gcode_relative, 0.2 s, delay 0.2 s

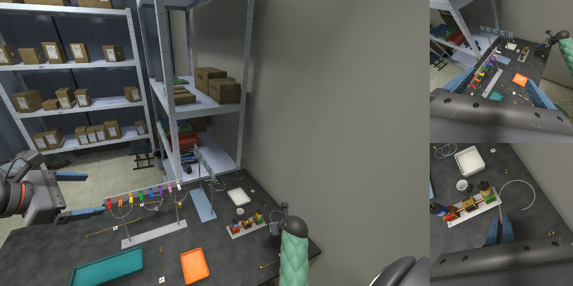R 495 -557 106, 56 -26 -79, -35 -93 6, 7. L 595 73 522, 38 -72 -58, -92 -26 -29, 110. Camera 139 -42 860, 77 -42 -48, -48 -88 0

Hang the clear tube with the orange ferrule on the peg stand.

T1 G91 G1 X20.8 Y51.0 Z22.2 A-8.2 B0.3 C12.6 S6.1
